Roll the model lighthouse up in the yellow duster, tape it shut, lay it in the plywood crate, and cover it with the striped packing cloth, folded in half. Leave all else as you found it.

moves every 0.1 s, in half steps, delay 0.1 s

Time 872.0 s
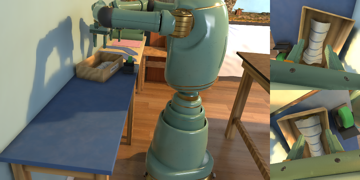C526 R476590619500600500595500470050e535534661 L459589570500600500405500531050e478533500

hold
hold
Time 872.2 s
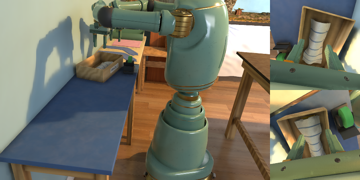C526 R476590619500600500595500470050e535534661 L459589570500600500405500531050e478533500

done
